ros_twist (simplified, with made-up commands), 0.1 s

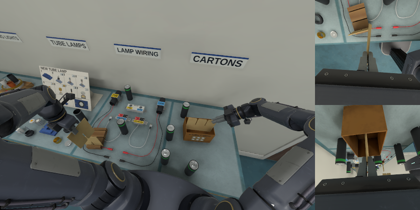R 518 -201 179, -9 71 -70, -99 -12 0, 2. L 217 457 288, 0 1 -100, -10 -99 -1, 2. Base. Camera 47 19 800, 62 16 -76, 25 -97 0

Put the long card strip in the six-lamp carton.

right_twist: {linear: {x: 0.004, y: 0.001, z: -0.112}, angular: {x: 0.00, y: 0.02, z: 0.07}}
right_gripper: {position: 0.003}
left_twist: {linear: {x: 0.000, y: 0.000, z: 0.000}, angular: {x: 0.00, y: 0.00, z: 0.00}}
left_gripper: {position: 0.003}
cmd_vel: {linear: {x: 0.000, y: 0.000}, angular: {z: 0.00}}
